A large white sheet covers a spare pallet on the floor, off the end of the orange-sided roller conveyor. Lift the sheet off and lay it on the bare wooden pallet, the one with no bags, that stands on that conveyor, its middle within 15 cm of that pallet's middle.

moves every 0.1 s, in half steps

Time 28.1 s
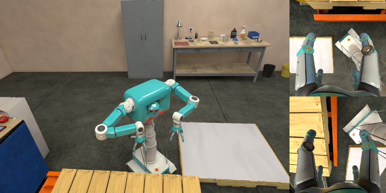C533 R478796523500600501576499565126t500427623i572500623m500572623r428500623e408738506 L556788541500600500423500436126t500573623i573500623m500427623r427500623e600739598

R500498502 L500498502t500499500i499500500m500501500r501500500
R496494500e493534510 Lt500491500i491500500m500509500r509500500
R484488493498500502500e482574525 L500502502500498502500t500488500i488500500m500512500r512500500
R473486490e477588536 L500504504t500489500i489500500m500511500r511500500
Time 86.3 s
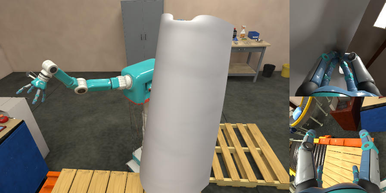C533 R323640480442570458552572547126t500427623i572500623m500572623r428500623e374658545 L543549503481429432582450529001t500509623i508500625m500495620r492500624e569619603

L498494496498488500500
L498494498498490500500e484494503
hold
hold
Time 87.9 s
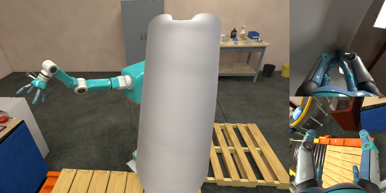C533 R323640480442570458552572547126t500427623i572500623m500572623r428500623e374658545 L543548502485429431580450533001t500509623i508500625m500495620r492500624e566617603

hold
hold
hold
hold
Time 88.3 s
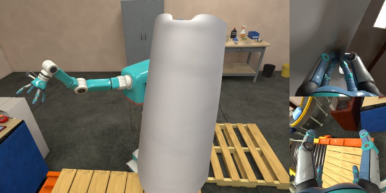C533 R323640480442570458552572547126t500427623i572500623m500572623r428500623e374658545 L543548502485429431580450533001t500509623i508500624m500495620r492500624e566617603

hold
hold
hold
hold
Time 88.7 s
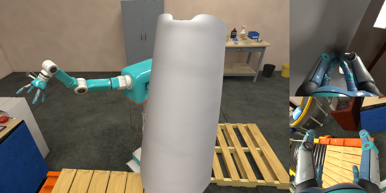C533 R323640480442570458552572547126t500427623i572500623m500572623r428500623e374658545 L543548502485429431580450533001t500509623i508500624m500495620r492500624e566617603

hold
hold
hold
hold
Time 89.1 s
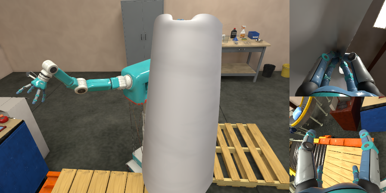C533 R323640480442570458552572547126t500427623i572500623m500572623r428500623e374658545 L543548502485429431580450533001t500509623i508500625m500495620r492500624e566617603

hold
hold
hold
hold
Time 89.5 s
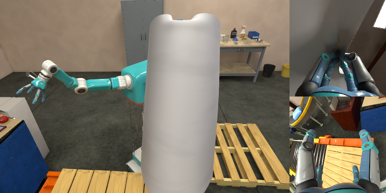C533 R323640480442570458552572547126t500427623i572500623m500572623r428500623e374658545 L543548502485429431580450533001t500509623i508500625m500495620r492500624e566617603

hold
hold
hold
hold
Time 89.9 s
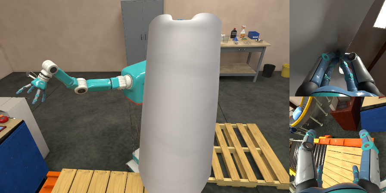C533 R323640480442570458552572547126t500427623i572500623m500572623r428500623e374658545 L543548502485429431580450533001t500509623i508500625m500495620r492500624e566617603

hold
hold
hold
hold
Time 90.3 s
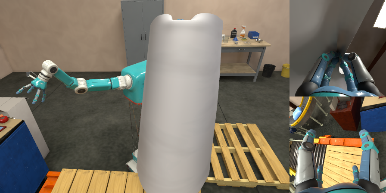C533 R323640480442570458552572547126t500427623i572500623m500572623r428500623e374658545 L543548502485429431580450533001t500509623i508500625m500495620r492500624e566617603

hold
hold
hold
hold
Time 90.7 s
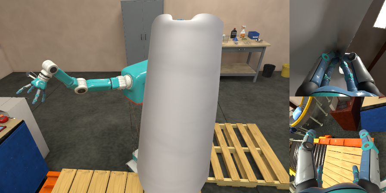C533 R323640480442570458552572547126t500427623i572500623m500572623r428500623e374658545 L543548502485429431580450533001t500509623i508500625m500495620r492500624e566617603

hold
hold
hold
hold
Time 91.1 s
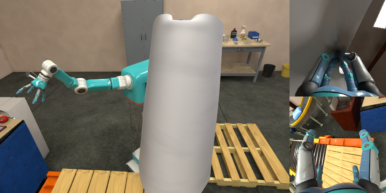C533 R323640480442570458552572547126t500427623i572500623m500572623r428500623e374658545 L543548502485429431580450533001t500509623i508500625m500495620r492500624e566617603

hold
hold
hold
hold
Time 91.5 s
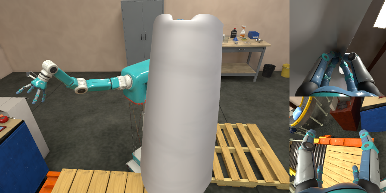C533 R323640480442570458552572547126t500427623i572500623m500572623r428500623e374658545 L543548502485429431580450533001t500509623i508500625m500495620r492500624e566617603

hold
hold
hold
hold
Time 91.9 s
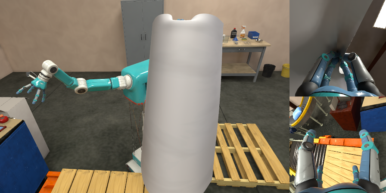C533 R323640480442570458552572547126t500427623i572500623m500572623r428500623e374658545 L543548502485429431580450533001t500509623i508500625m500495620r492500624e566617603

hold
hold
hold
hold
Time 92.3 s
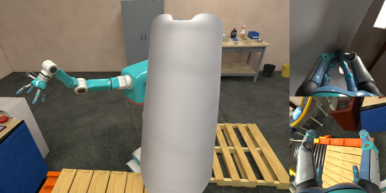C533 R323640480442570458552572547126t500427623i572500623m500572623r428500623e374658545 L543548502485429431580450533001t500509623i508500625m500495620r492500624e566617603

hold
hold
hold
hold
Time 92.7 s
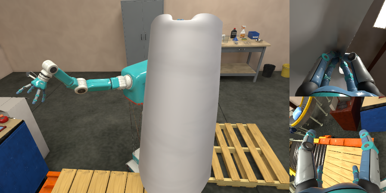C533 R323640480442570458552572547126t500427623i572500623m500572623r428500623e374658545 L543548502485429431580450533001t500509623i508500625m500495620r492500624e566617603

hold
hold
hold
L498520498500496498500
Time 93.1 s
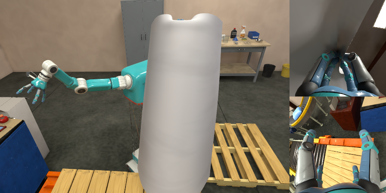C533 R323640480442570458552572547126t500427623i572500623m500572623r428500623e374658545 L543548502485429431580450533001t500509623i508500625m500495620r492500624e566617603

L498548496500492498500
L504574502500490500500
L511586515502490500500e560494532
L516590533504494498500
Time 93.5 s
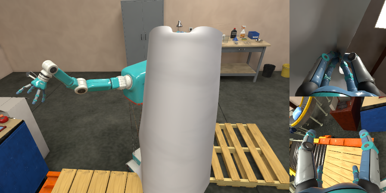C533 R323640480442570458552572547126t500427623i572500623m500572623r428500623e374658545 L545566504489431428577449538000t500509623i508500624m500495620r492500624e576617607

L515580549504498498500e563486547
L520574558e554482552
L524570562502502498500e550486554
L527568566506502498500e546482563
